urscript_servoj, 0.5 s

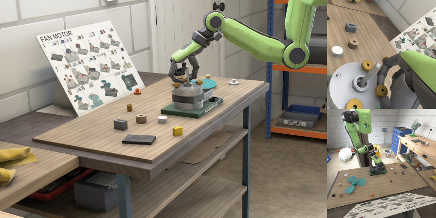R joints 2 -2 118 -83 -3, 477 -141 98, 0 0 -100, 100 5 0, 4, tips 9 33 108, 26 59 109, 6 44 70, -10 42 62. Torso joints 790. Base. Camera 607 1444 491, -4 -96 -29, -100 5 -4
servoj([0.0390, -0.0353, 2.0621, -1.4514, -0.0560])
rq_move(244)
set_thumb([0.009, 0.033, 0.108])
set_index([0.026, 0.059, 0.109])
set_middle([0.006, 0.044, 0.070])
set_ring([-0.010, 0.042, 0.062])
set_torso([0.790])
set_base([0.000, 0.000, 0.0000])

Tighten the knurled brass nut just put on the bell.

servoj([0.0386, -0.0370, 2.0613, -1.4509, -0.0569])
rq_move(255)
set_thumb([0.019, 0.035, 0.105])
set_index([0.019, 0.056, 0.106])
set_middle([0.007, 0.044, 0.069])
set_ring([-0.010, 0.042, 0.061])
set_base([0.000, 0.000, 0.0002])
